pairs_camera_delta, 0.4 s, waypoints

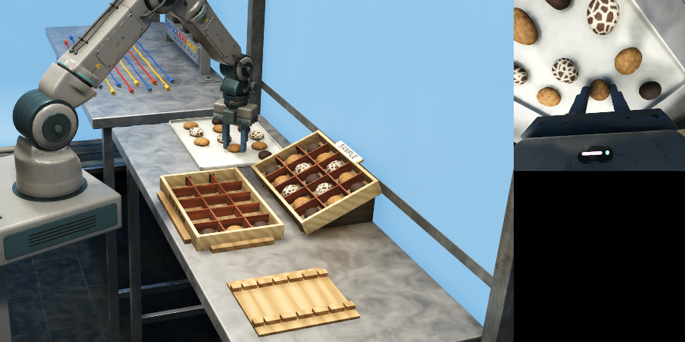R -59 -68 2166, -3 91 41, 91 20 -37, 40. Base. Camera 1706, 4 -91 -41

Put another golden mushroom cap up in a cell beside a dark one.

position x=+0 y=-14 z=-6 rotation rx=+0.0 ry=+0.0 rz=+0.1 grip=-2 | base forward=+0 left=+0 turn_left=+0.0
